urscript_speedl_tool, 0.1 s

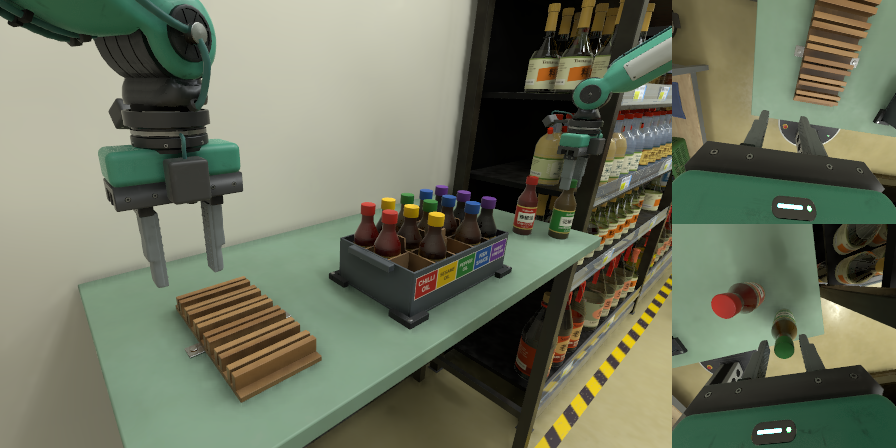R 585 210 889, 0 100 0, 82 0 57, 44. L -147 171 335, 0 100 0, 78 0 62, 44. Base. Camera 353, 1 35 94, 100 -2 0

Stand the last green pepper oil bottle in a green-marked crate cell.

speedl(in_tool([0.000, 0.000, 0.000, 0.00, 0.00, 0.00]), a=5) # right
rq_move(216) # right
speedl(in_tool([0.000, 0.000, 0.000, 0.00, 0.00, 0.00]), a=5) # left
rq_move(153) # left
set_base([0.000, 0.000, 0.00])
